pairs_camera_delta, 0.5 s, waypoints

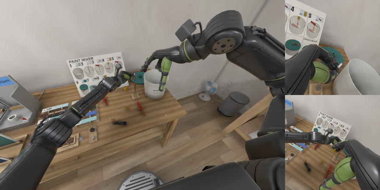R 36 -65 377, -38 71 59, -51 -69 51, 96, tips 15 -12 123, 24 105 124, 6 106 125, -10 40 66, -22 39 59. L -66 -127 703, 77 2 63, 48 63 -61, 4, tips 15 -37 124, 24 -56 126, 7 -54 125, -11 -43 56, -22 -42 51. Base. Camera 620, 0 -70 -72

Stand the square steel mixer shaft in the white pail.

R: position x=+0 y=+0 z=+0 thumb thumb_x=+0 thumb_y=+0 thumb_z=+0 index index_x=-1 index_y=+0 index_z=+0 ring ring_x=+0 ring_y=+0 ring_z=+0 little little_x=+0 little_y=+0 little_z=+0 | L: position x=+0 y=+0 z=+0 rotation rx=-0.2 ry=-0.1 rz=-0.2 grip=+22 thumb thumb_x=+0 thumb_y=+10 thumb_z=+0 index index_x=+0 index_y=-11 index_z=-1 middle middle_x=+0 middle_y=-12 middle_z=+0 ring ring_x=+0 ring_y=+2 ring_z=+4 little little_x=+1 little_y=+2 little_z=+3
